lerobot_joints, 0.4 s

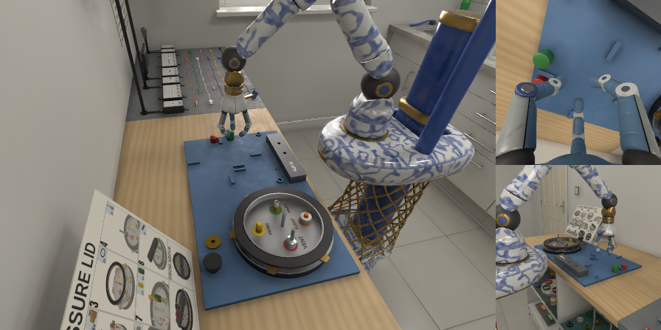R joints 21 32 9 105 -6 44 -94, 505 -108 97, 1 1 -100, 8 100 1, 39, tips 0 -28 146, 24 13 147, -23 14 146. Torso joints 526. Base. Camera 675 701 639, -20 -74 -64, -97 25 3
{"j1.pos": 21.3, "j2.pos": 31.5, "j3.pos": 9.4, "j4.pos": 104.6, "j5.pos": -6.4, "j6.pos": 44.1, "j7.pos": -94.1, "grip.pos": 27, "thumb_x.pos": 0.0, "thumb_y.pos": -27.7, "thumb_z.pos": 146.3, "index_x.pos": 23.6, "index_y.pos": 13.2, "index_z.pos": 146.5, "middle_x.pos": -23.5, "middle_y.pos": 13.8, "middle_z.pos": 146.1, "t1.pos": 525.7, "forward.pos": 0.0, "left.pos": 0.0, "turn_left.pos": 0.0}

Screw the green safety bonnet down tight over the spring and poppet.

{"j1.pos": 30.4, "j2.pos": 35.8, "j3.pos": 11.1, "j4.pos": 100.5, "j5.pos": -8.7, "j6.pos": 44.5, "j7.pos": -110.5, "grip.pos": 27, "thumb_x.pos": 0.0, "thumb_y.pos": -27.8, "thumb_z.pos": 146.3, "index_x.pos": 23.8, "index_y.pos": 13.4, "index_z.pos": 146.6, "middle_x.pos": -23.2, "middle_y.pos": 13.7, "middle_z.pos": 146.0, "t1.pos": 525.7, "forward.pos": 0.0, "left.pos": 0.0, "turn_left.pos": 0.0}
